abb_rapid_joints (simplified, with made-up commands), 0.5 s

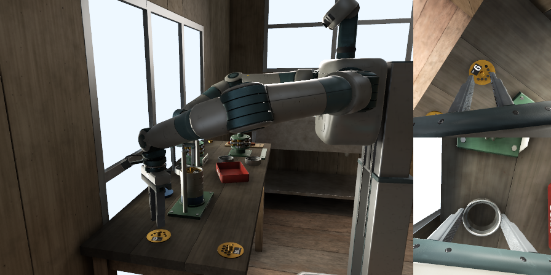R joints 90 23 -118 71 -80 64 -40, 719 -181 830, 0 0 -100, -100 8 0, 86. L joints 90 48 -110 85 -88 70 -103, 659 380 858, 0 0 -100, 65 -76 0, 38. Torso joints 730. Base. Camera 354 1205 1323, 17 -96 -23, -98 -17 -1
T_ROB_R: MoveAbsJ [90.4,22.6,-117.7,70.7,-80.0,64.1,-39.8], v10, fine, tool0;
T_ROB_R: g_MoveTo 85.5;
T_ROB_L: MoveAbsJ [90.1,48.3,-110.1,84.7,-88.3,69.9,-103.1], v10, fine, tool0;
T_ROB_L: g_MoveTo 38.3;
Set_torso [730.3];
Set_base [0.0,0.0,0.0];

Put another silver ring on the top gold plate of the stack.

T_ROB_R: MoveAbsJ [95.3,16.3,-114.9,72.6,-77.7,69.4,-32.5], v200, fine, tool0;
T_ROB_R: g_MoveTo 75.1;
Set_base [-0.2,-0.1,0.0];
